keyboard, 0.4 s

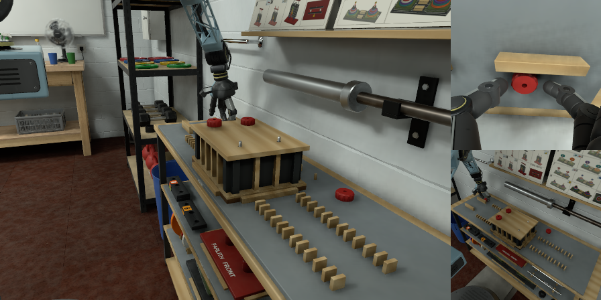R 15 345 1374, 17 98 6, -37 1 93, 53, tips 0 -40 176, 30 124 158, 0 37 178, -30 124 157. Camera 389, 0 33 94, 100 -1 0

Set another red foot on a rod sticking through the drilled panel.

> f6 w2
